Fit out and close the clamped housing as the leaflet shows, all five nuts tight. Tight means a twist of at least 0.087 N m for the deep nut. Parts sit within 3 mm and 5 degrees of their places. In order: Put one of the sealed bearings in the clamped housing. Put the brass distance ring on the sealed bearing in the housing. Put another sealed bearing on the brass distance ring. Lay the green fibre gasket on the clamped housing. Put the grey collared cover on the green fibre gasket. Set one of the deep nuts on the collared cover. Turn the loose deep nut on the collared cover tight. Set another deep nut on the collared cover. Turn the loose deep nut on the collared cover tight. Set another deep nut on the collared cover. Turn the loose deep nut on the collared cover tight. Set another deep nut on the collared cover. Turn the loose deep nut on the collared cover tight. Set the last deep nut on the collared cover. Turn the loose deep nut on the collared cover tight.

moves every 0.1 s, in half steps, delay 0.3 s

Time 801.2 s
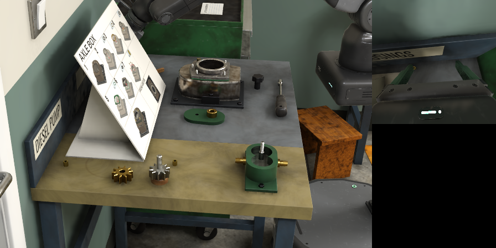C529 R441680674436577506509500600110e555584667

hold
hold
hold
R500508490
R495516478
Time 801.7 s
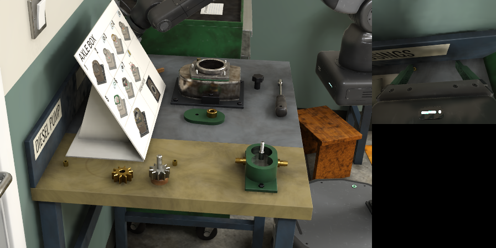C529 R440682673436577506510500600110e554586667

R493520477
R497520484
R498518492
R502520498
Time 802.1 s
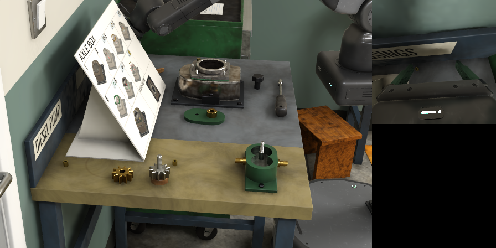C529 R439686669436577506510500600110e553588665

R502518500
R502512502
R501506506
R502502512500500498500
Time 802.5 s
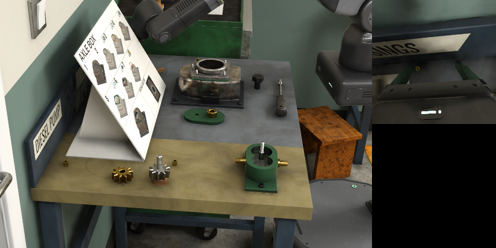C529 R439691668436577506510500600110e551591664

R504498520499500496500
R505498525500500492460
R504500530499500486460
R503500532498500480460
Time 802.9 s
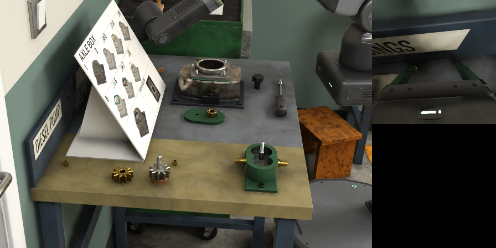C529 R439691670437578506510500600110e551592665

R505500534497500476500
R505500532497500476460
R506498527498500480460
R507498523499500486461
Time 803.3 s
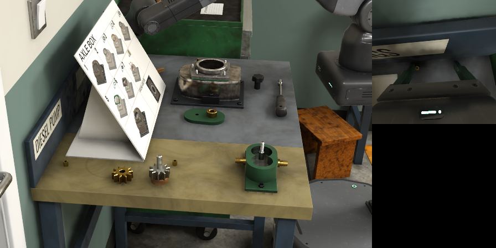C529 R440692678451587505510500600067e549594669

R505498515500500492500
R504498507
hold
R502498500500500500500
